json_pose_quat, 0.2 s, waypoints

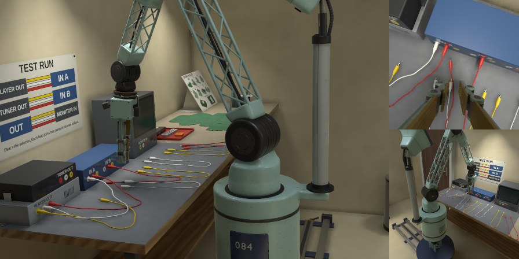R -121 -553 910, 1 -12 -99, -99 -17 1, 26. Base. Camera 1545 311 1434, -92 -31 -23, -31 95 -5
{"arm": {"position": [-0.121, -0.553, 0.910], "rotation": [0.042, 0.764, -0.643, 0.041], "gripper": 0.026}, "base": [0.000, 0.000, 0.000]}

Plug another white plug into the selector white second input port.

{"arm": {"position": [-0.114, -0.546, 0.910], "rotation": [0.033, 0.772, -0.634, 0.041]}}
